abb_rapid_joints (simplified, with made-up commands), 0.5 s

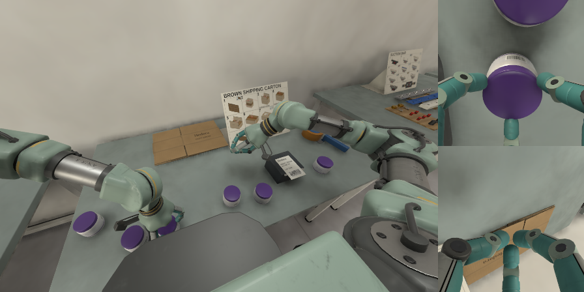R joints 63 70 -63 120 110 -66 3, 470 -236 164, 33 56 -76, 38 66 64, 6, tips 0 -11 146, 9 6 147, -10 6 147. L joints 102 19 -122 135 99 -74 -8, 317 78 65, 0 1 -100, 81 59 1, 60, tips 0 39 147, 32 -18 147, -33 -18 147. Torso joints 314. Base. Head -20 44. Camera 102 -30 593, 67 -25 -70, -35 -94 0
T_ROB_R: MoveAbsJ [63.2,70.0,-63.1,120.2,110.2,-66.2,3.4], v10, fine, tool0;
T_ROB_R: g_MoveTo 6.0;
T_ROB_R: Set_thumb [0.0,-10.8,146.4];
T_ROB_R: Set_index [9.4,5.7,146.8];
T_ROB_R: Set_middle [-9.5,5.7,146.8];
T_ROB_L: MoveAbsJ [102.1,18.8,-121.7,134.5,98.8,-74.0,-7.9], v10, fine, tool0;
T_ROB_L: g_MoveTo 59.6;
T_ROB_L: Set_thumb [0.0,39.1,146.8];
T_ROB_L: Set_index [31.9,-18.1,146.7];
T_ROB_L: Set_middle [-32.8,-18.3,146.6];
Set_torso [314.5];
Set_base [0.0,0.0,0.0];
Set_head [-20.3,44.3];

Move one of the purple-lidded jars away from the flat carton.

T_ROB_R: g_MoveTo 6.3;
T_ROB_R: Set_thumb [0.0,-10.4,145.6];
T_ROB_R: Set_index [9.7,5.9,147.0];
T_ROB_R: Set_middle [-9.7,5.9,147.0];
T_ROB_L: MoveAbsJ [101.8,18.8,-121.8,134.4,98.4,-73.9,-7.7], v10, fine, tool0;
T_ROB_L: g_MoveTo 75.7;
T_ROB_L: Set_thumb [0.0,47.2,146.7];
T_ROB_L: Set_index [40.7,-22.9,146.7];
T_ROB_L: Set_middle [-40.5,-23.4,146.6];
Set_base [-0.1,-0.1,0.0];
